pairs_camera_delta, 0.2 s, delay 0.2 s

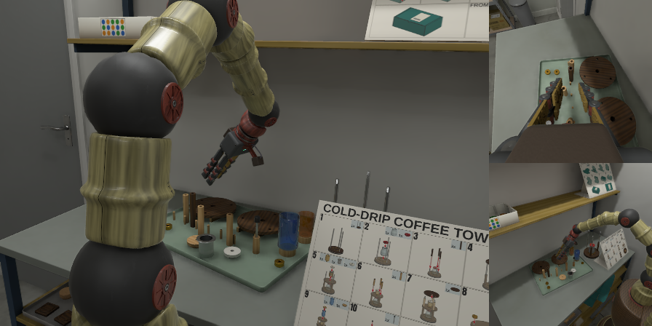R -89 34 1168, -50 61 62, 65 -20 73, 35. Base. Camera 1397, 2 -96 -28

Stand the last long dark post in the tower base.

position x=-65 y=+11 z=+61 rotation rx=+0.6 ry=+0.0 rz=+0.1 | base forward=+0 left=+0 turn_left=+0.0
